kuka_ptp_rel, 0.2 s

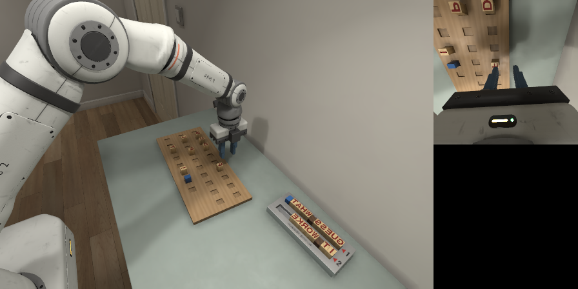R joints -16 45 82 -1 53 107, 666 175 923, 0 -1 -100, 100 -1 0, 32. Torso joints 511. Base. Camera 360 -267 1417, 39 65 -65, 87 -50 1

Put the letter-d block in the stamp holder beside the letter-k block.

PTP_REL {A1 -4.03, A2 1.18, A3 -2.26, A4 0.47, A5 1.35, A6 4.88}
